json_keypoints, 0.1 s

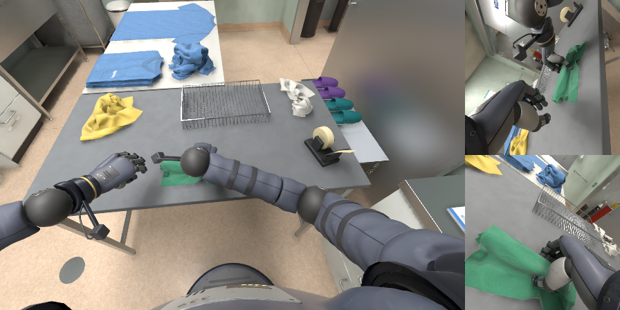R 507 67 856, 5 7 -100, 99 -15 4, 37, tips 15 19 125, 21 71 126, 4 71 126, -12 71 122, -28 90 109. L 448 246 927, 52 -1 -86, -55 76 -34, 14, tips 15 -32 124, 21 -62 126, 4 -61 125, -12 -62 122, -27 -64 109. Base. Head -6 54. Camera 123 -7 1437, 58 -6 -81, -10 -99 0
{"right": {"points": [500.6, 58.7, 975.9, 478.3, 71.5, 855.2, 534.7, 62.9, 857.4], "thumb": [15.3, 18.5, 124.6], "index": [21.0, 70.5, 125.6], "middle": [3.9, 70.7, 125.5], "ring": [-12.2, 70.5, 121.6], "little": [-27.9, 90.1, 109.0]}, "left": {"points": [386.3, 247.4, 1029.7, 439.0, 259.2, 921.2, 457.7, 233.2, 932.8], "thumb": [15.3, -32.4, 124.3], "index": [20.9, -61.8, 125.5], "middle": [4.4, -61.1, 125.3], "ring": [-12.4, -62.0, 121.7], "little": [-27.4, -63.6, 109.1]}, "base": [0.0, 0.0, 0.000], "head": [-0.102, 0.948]}

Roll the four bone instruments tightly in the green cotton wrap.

{"right": {"points": [500.4, 58.8, 975.7, 485.5, 70.4, 855.4, 527.1, 64.2, 857.0], "thumb": [15.0, 23.0, 124.5], "index": [21.0, 64.6, 125.6], "middle": [3.9, 65.2, 125.5], "ring": [-12.1, 65.5, 121.6], "little": [-27.8, 90.3, 109.0]}, "left": {"points": [386.3, 247.4, 1029.7, 438.9, 259.5, 921.1, 457.9, 233.1, 932.9], "thumb": [15.3, -32.5, 124.1], "index": [20.9, -61.8, 125.7], "middle": [4.3, -61.0, 125.4], "ring": [-12.4, -62.1, 121.7], "little": [-27.1, -63.6, 109.0]}, "head": [-0.105, 0.947]}
